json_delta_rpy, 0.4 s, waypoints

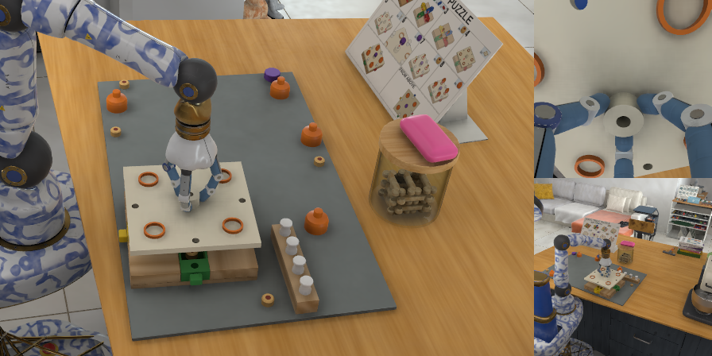R 340 -185 121, -1 -1 -100, 54 -84 1, 29, tips 0 -22 146, 19 12 146, -19 12 146. Base. Camera 17 -1304 1152, 30 71 -64, 94 -32 9

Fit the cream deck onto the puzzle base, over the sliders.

{"arm": {"position": {"x": 0.0, "y": 0.0, "z": -10.0}, "rotation": {"roll": 0.3, "pitch": 0.1, "yaw": -0.1}, "grip": 0.10, "thumb": {"thumb_x": 0.0, "thumb_y": 9.4, "thumb_z": -3.6}, "index": {"index_x": -14.0, "index_y": -6.7, "index_z": -6.3}, "middle": {"middle_x": 13.9, "middle_y": -8.6, "middle_z": -6.9}}, "base": {"forward": 0.5, "left": 0.5, "turn_left": 0.0}}
